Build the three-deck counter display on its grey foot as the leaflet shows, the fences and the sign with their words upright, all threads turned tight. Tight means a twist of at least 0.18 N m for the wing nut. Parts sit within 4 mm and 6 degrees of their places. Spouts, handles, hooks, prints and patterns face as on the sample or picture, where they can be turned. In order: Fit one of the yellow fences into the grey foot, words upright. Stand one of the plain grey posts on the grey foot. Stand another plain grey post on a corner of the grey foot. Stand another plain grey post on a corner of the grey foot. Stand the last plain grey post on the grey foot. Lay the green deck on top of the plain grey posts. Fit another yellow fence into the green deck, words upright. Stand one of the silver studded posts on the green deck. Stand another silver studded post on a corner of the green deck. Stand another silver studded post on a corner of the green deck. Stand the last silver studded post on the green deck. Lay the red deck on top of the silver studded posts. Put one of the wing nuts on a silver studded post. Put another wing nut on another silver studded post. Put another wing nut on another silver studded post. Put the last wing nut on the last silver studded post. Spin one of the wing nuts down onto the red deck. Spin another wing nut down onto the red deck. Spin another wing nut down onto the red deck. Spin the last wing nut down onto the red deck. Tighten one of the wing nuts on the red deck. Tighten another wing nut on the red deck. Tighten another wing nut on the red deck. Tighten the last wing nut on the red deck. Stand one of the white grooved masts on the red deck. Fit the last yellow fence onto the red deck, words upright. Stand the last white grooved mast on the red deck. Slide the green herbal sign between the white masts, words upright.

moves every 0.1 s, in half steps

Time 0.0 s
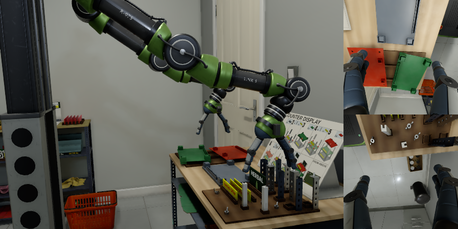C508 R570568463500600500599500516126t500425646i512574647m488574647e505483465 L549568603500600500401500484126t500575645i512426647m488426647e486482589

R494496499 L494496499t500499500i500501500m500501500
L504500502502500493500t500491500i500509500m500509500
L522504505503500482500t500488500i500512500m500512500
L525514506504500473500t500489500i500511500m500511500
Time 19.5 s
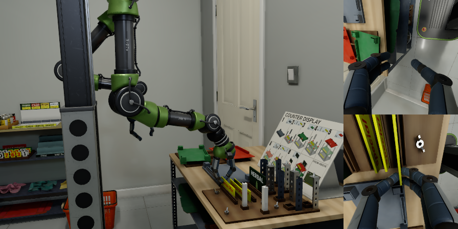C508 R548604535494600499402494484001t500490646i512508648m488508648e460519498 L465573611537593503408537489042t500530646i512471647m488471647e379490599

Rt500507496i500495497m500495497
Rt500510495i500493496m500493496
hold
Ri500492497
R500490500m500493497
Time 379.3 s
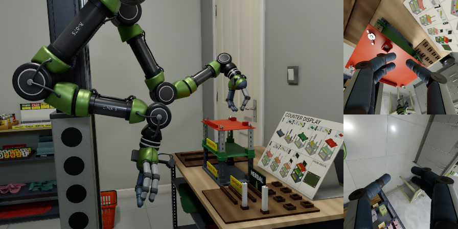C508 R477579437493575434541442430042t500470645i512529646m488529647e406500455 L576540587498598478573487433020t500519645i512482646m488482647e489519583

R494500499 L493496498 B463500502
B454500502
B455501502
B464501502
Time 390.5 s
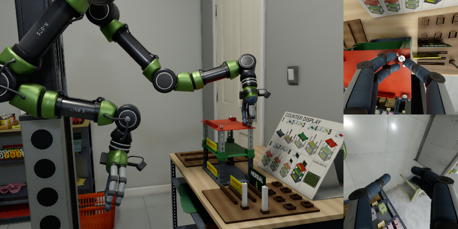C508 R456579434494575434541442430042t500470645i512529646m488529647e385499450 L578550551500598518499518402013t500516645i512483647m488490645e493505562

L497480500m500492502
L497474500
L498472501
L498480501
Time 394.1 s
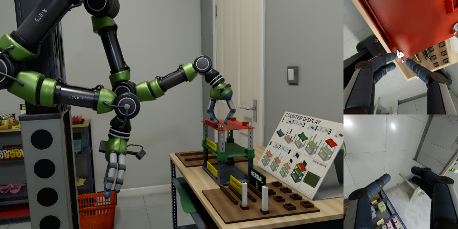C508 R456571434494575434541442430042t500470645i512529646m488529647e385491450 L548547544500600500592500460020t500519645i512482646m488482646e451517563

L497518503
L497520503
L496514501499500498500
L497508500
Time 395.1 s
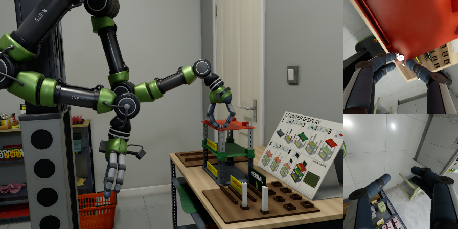C508 R456571434494575434541442430042t500470645i512529646m488529647e385491450 L548550544500600499592500460020t500519645i512482646m488482646e449517563

L499500498500504500500i500505500m500504500
L497500500500508500500t500496500
L498498501500512500500t500496500i500505500m500504500
L498498501500518500500i500505500m500504500
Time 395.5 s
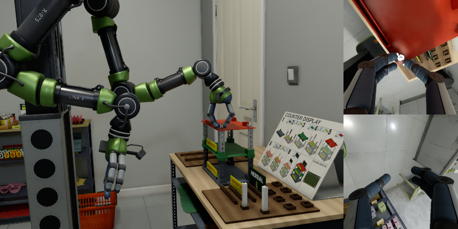C508 R456571434494575434541442430042t500470645i512529646m488529647e385491450 L548550544500600499590500457012t500516645i512486647m488486646e450517563

L498498501500522500500t500501501i500500499m500504501
L498500501500526500500i500500499m500504500
L498500501500530500500t500501500m500505500
L498500501500530500500m500506500
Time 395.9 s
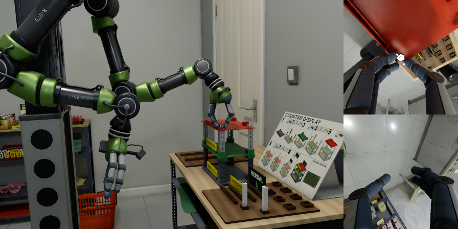C508 R456571434494575434541442430042t500470645i512529646m488529647e385491450 L548550544500600500583500444012t500517646i512485647m488491647e451517563

L498500501500530500500i500501500
L497500503500530500500t500489496i500509497m500506497
L498500501500530500500t500478490i500517493m500512492
L497500503500530500500t500471484i500523489m500517489
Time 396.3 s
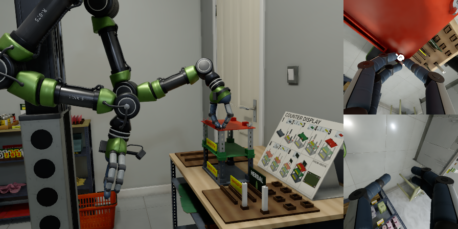C508 R456571434494575434541442430042t500470645i512529646m488529647e385491450 L548550544500600500572500431005t500514645i512485647m488499644e452516564

L497498503500530500500t500475486i500523489m500513492
L497498503500532500500t500478488i500524489m500511494
L497496503499532498500
L497496503499532498500
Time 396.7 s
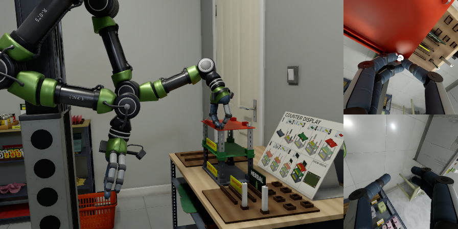C508 R456571434494575434541442430042t500470645i512529646m488529647e385491450 L547550545500600500559500419000t500511643i512486646m488501642e454516564

L498496501499530498500
L500496503500524500500
L500498503500518500500
L498498501500514500500
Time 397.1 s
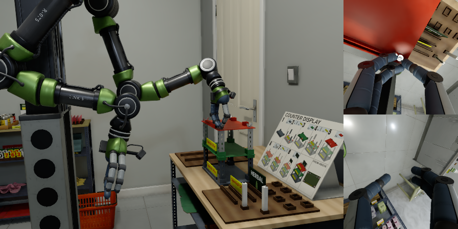C508 R456571434494575434541442430042t500470645i512529646m488529647e385491450 L547550545500600500547500412000t500511643i512486646m488501642e456516564

L498498501500512500500
L498496501500512500500
L498496501500512500500
L498496501499512498500
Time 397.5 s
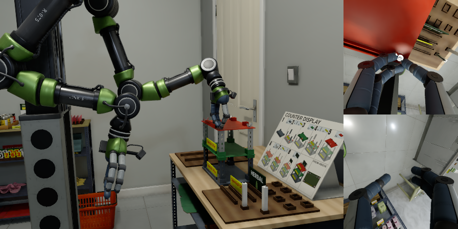C508 R456571434494575434541442430042t500470645i512529646m488529647e385491450 L547550545500600500541500409000t500511643i512486646m488501642e456515564

L498498501499512498500
L498498501499512498500
L498498501500512500500
L498496501500512500500t500479489i500525488
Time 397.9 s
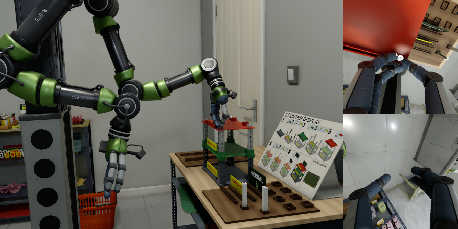C508 R456571434494575434541442430042t500470645i512529646m488529647e385491450 L547550545501600500536500407000t500511643i512486646m488501642e457515565

L498496501500512500500
L498498501500512500500
L498498501500512500500
L498498501500512500500
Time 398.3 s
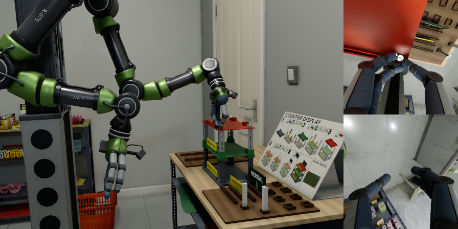C508 R456571434494575434541442430042t500470645i512529646m488529647e385491450 L547550545500600500531500405000t500511644i512486646m488502642e458515565

L498498501500512500500
L498498501498512501500
L498498501498512501500
L498498501499514498500
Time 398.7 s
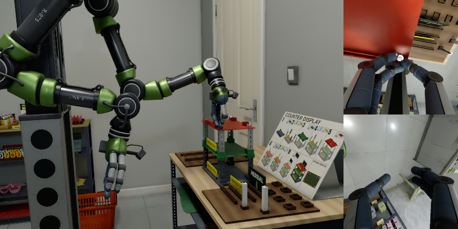C508 R456571434494575434541442430042t500470645i512529646m488529647e385491450 L547550545500600500525500403000t500511644i512486646m488502642e459515565

L498498501499514498500
L498498501500512500500
L498496501500512500500
L498496501500512500500
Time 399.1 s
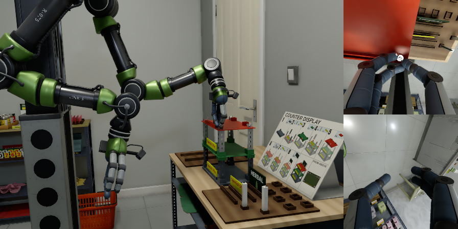C508 R456571434494575434541442430042t500470645i512529646m488529647e385491450 L547550545500600500520500402000t500511644i512486646m488502642e460514565

L498498501500514500500
L498498501500512500500
L498498501500512500500
L498498501499512498500
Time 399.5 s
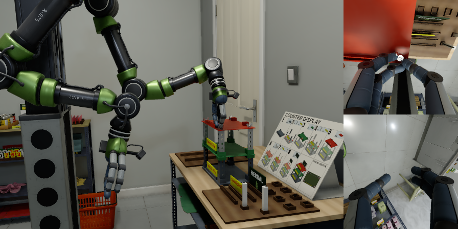C508 R456571434494575434541442430042t500470645i512529646m488529647e385491450 L547550545500600500514500401000t500511644i512486646m488502642e461514565

L498498501499514498500
L498498501500514500500t500479489i500526487m500509495
L500498503500514500500
L498498501500512500500
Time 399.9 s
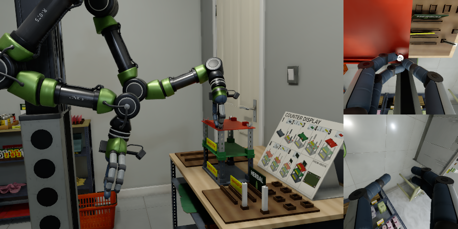C508 R456571434494575434541442430042t500470645i512529646m488529647e385491450 L547550545500600500508500400000t500511644i512486646m488502642e462514565

L498498501500512500500
L498498501500512500500
L500498503500514500500
L500498503500514500500
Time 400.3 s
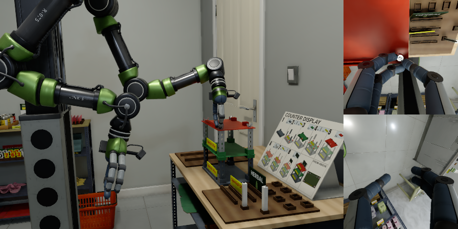C508 R456571434494575434541442430042t500470645i512529646m488529647e385491450 L547550545500600500502500400000t500511644i512486646m488502642e462513565

L498500501500498500500
hold
hold
hold
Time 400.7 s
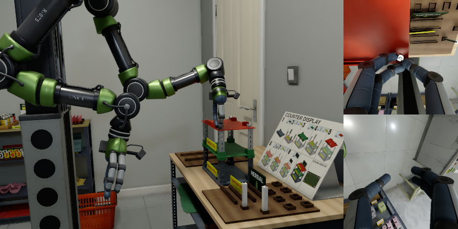C508 R456571434494575434541442430042t500470645i512529646m488529647e385491450 L547550545500600500504500400000t500511644i512486646m488502642e462513565

hold
Lt500483492i500521490m500507497
Lt500493498i500508497m500503499
Lt500501500i500499500m500499500
Lt500502500i500498500m500498500
L498500501t500502499i500497500m500497500
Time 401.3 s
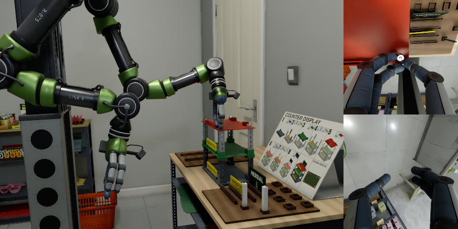C508 R456571434494575434541442430042t500470645i512529646m488529647e385491450 L547550545500600500504500400004t500514645i512485646m488501642e462513565

hold
Lm500498500
hold
L497496500t500502500m500498500
L497482500i500501500
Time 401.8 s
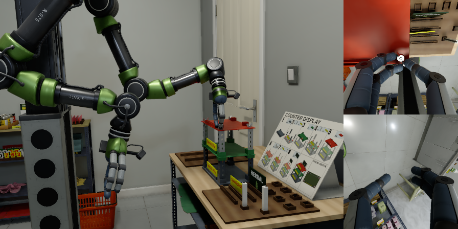C508 R456571434494575434541442430042t500470645i512529646m488529647e385491450 L547550546500600500503500400008t500516644i512483646m488498642e462513565

L498464501502502499500
L504448512506514488500
L513444526514530476500t500500501i500499500m500490502
L525458544523550461500t500501501m500488503
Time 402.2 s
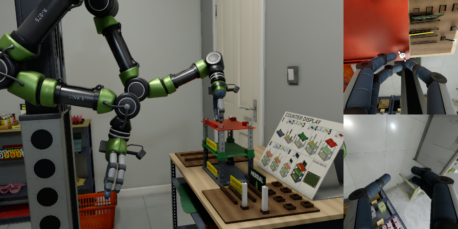C508 R456571434494575434541442430042t500470645i512529646m488529647e385491450 L548543547506600503497503400011t500518644i512483646m488496643e463513565

L535476559532566451500m500488503
L539492571540576447500m500492502
L540500575544580449500
L539506574547584457500m500497501
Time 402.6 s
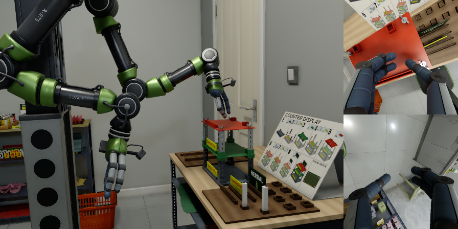C508 R456571434494575434541442430042t500470645i512529646m488529647e385491450 L556541558538592514462529412018t500518645i512482646m488484646e460514566

L537506575550586463500t500501501
L536506574553586470500
L533504573555586479500
L532502575557588488500
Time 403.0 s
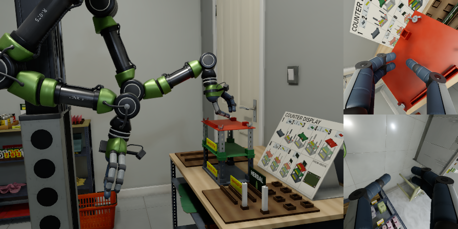C508 R456571434494575434541442430042t500470645i512529646m488529647e385491450 L563541571562577513436560452020t500519646i512482646m488482646e458515567

L529498574557588498500
L525496575556590506500
L523492574555590514500
L522490575553590521500
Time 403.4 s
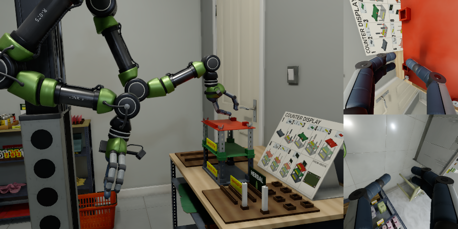C508 R456571434494575434541442430042t500470645i512529646m488529647e385491450 L568541584566575504425565511020t500519646i512482646m488482646e463513569

L519488575549588529500
L515488573546588538500
L512490570544588544500
L509500565538584547500
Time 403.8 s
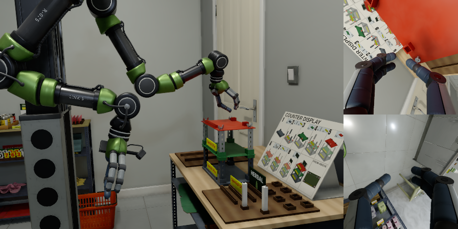C508 R456571434494575434541442430042t500470645i512529646m488529647e385491450 L571540595553585496432545558020t500519646i512482646m488482646e473509573

L505514557531576545500
L503530539521554532500
L501540520512530518500
L498532507506512508500
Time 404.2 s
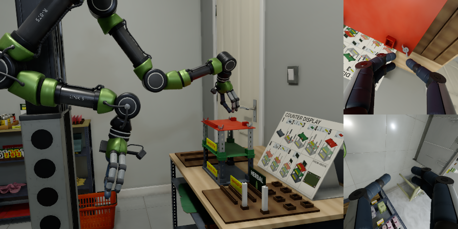C508 R456571434494575434541442430042t500470645i512529646m488529647e385491450 L572544604529596494456518588020t500519646i512482646m488482646e480504575

L497518500
hold
hold
hold
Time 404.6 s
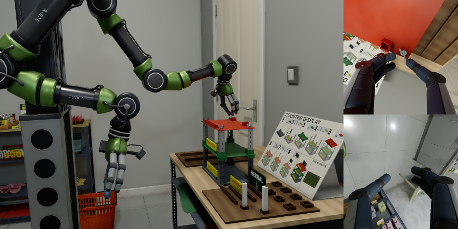C508 R456571434494575434541442430042t500470645i512529646m488529647e385491450 L572547604527596495457517589020t500519646i512482646m488482646e480504575

hold
hold
L494502499
L490508500499498498500
L490512500
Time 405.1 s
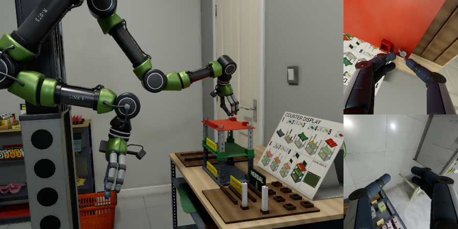C508 R456571434494575434541442430042t500470645i512529646m488529647e385491450 L571547604528596495456517588020t500519646i512482646m488482646e480505575

L493512501
L497512500500498500500
L497510500
L499506498
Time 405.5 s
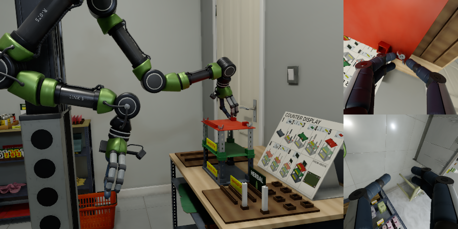C508 R456571434494575434541442430042t500470645i512529646m488529647e385491450 L571550604528596495456517588020t500519646i512482646m488482646e479505575

hold
L497500500
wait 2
L497498500500502500500t500494499i500504500m500504500
L499498498500506500500
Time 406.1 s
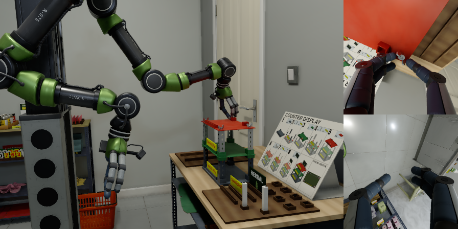C508 R456571434494575434541442430042t500470645i512529646m488529647e385491450 L571550604528596495456517588019t500518646i512483646m488483646e479505575

L499498498502508499500t500494500i500504500m500504500
L497498500502512499500t500496500i500504500m500504500
L497498500500518500500t500501500i500504500m500504500
L499498498500522500500i500499500m500504500
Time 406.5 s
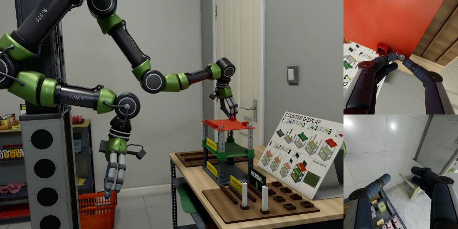C508 R456571434494575434541442430042t500470645i512529646m488529647e385491450 L571550604528596494462517591010t500514646i512486647m488488646e478506575

L499498498500526500500m500505500
L499500498500528500500i500500499m500505500
L498498501500530500500m500505500
L500498500500530500500m500500499
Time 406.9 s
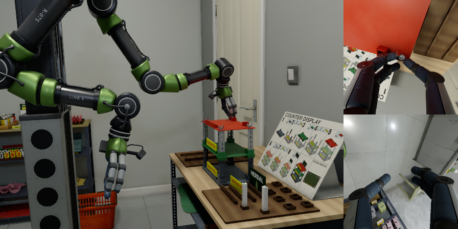C508 R456571434494575434541442430042t500470645i512529646m488529647e385491450 L571550604526596489476517596011t500516645i512484647m488493647e477506575

L499498498502530499500t500489496i500510497m500506497
L499498498502530499500t500480490i500518493m500513493
L499498498500530497500t500473485i500524489m500518490
L499498498499532498500t500477487m500514492
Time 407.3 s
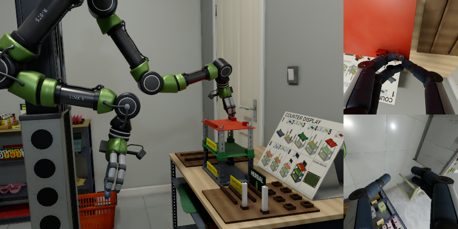C508 R456571434494575434541442430042t500470645i512529646m488529647e385491450 L571550604524596485493517598000t500508642i512486646m488501642e476507576

L499498498500532500500t500482490i500524488
L499498498500532500500t500481489i500520490m500511494
L499498498500530500500
L499498498500530500500
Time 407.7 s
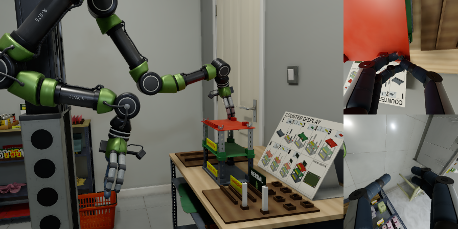C508 R456571434494575434541442430042t500470645i512529646m488529647e385491450 L571550604521596481511517598000t500508642i512487646m488501642e475507576

L499498498500530500500
L499498498500530500500
L499498498500526500500
L499498498500520500500
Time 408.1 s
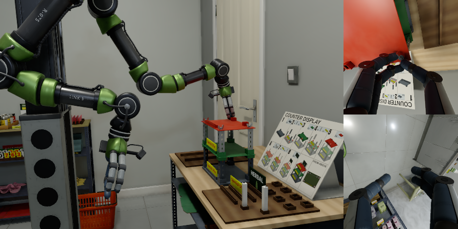C508 R456571434494575434541442430042t500470645i512529646m488529647e385491450 L571550604518596478526517595000t500508642i512487646m488501642e474508577

L499498498499514498500
L496498498499512498500
L496498498500512500500
L496498498500512500500
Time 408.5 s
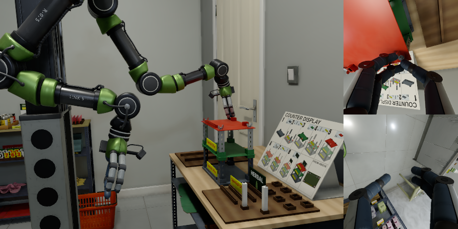C508 R456571434494575434541442430042t500470645i512529646m488529647e385491450 L571550604517596477533517593000t500508642i512487646m488501642e474508577

L499498498500512500500
L499498498500512500500
L497498497500512500500
L497498497500512500500
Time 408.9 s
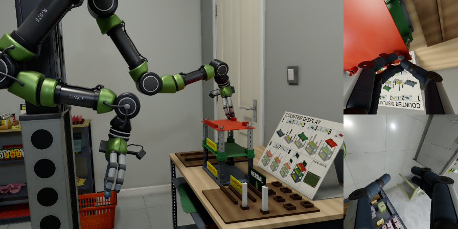C508 R456571434494575434541442430042t500470645i512529646m488529647e385491450 L571550604515596476538517591000t500508642i512486646m488501642e474508578

L497498497500512500500
L497498500500512500500
L497498500500512500500
L499498498500512500500
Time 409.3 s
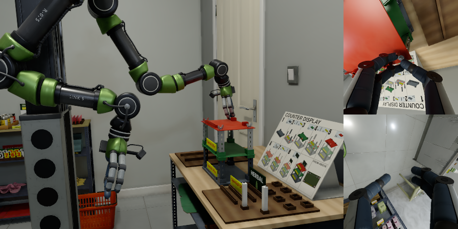C508 R456571434494575434541442430042t500470645i512529646m488529647e385491450 L571550604514596476543516589000t500508642i512486646m488501642e474508578

L497498497500512500500
L497498497500514500500
L496498498500514500500
L497498497500514500500
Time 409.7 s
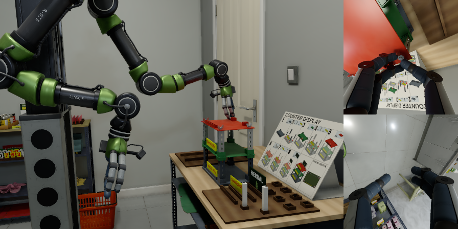C508 R456571434494575434541442430042t500470645i512529646m488529647e385491450 L571550604512596475549516586000t500508642i512486646m488501642e474508578

L499498498500512500500
L499500498500512500500
L497500500497512500500
L496498498497512500500
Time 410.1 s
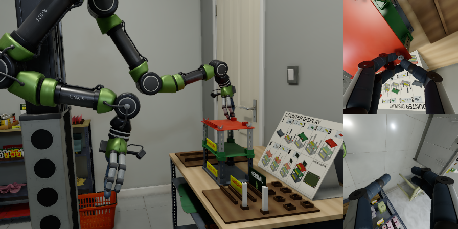C508 R456571434494575434541442430042t500470645i512529646m488529647e385491450 L571550604511596474553516583000t500508642i512486646m488501642e474507578

L496498498500512500500
L497498497500514500500
L497498497500514500500
L496498498500514500500
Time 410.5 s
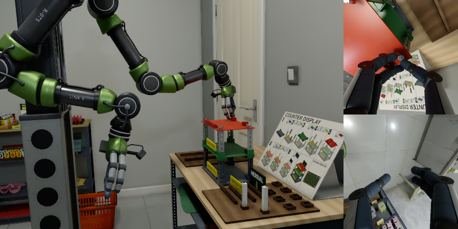C508 R456571434494575434541442430042t500470645i512529646m488529647e385491450 L571550603509596473558517580000t500508642i512486646m488501642e474507579

L496500498500512500500
L496500498500512500500
L497500497500512500500
L497500497500512500500
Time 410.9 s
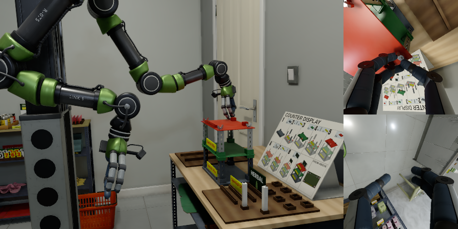C508 R456571434494575434541442430042t500470645i512529646m488529647e385491450 L571550603508596473562516576000t500508642i512485647m488501642e474507579

L497500497500510500500
hold
hold
L496500498
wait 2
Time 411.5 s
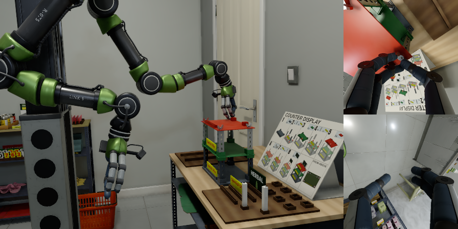C508 R456571434494575434541442430042t500470645i512529646m488529647e385491450 L571550603507596473565516575000t500508642i512485647m488501642e474507579

Lt500483491i500520491m500508496
Lt500493497i500512495m500498500
Lt500505502i500502499m500486504
Lt500509504i500498500m500482505
Lt500510504m500482505
Lt500509503m500491502
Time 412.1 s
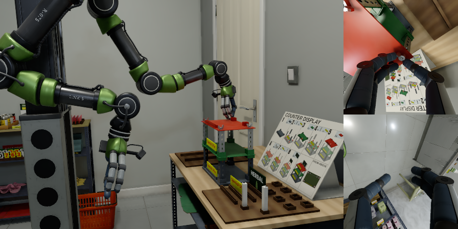C508 R456571434494575434541442430042t500470645i512529646m488529647e385491450 L571550603507596473565516574013t500516645i512483647m488487646e474507579

L500488500t500507501i500498499m500495500
L500468500t500502500i500499500
L489444499498492501500i500499500
L471424495500476503500t500498499
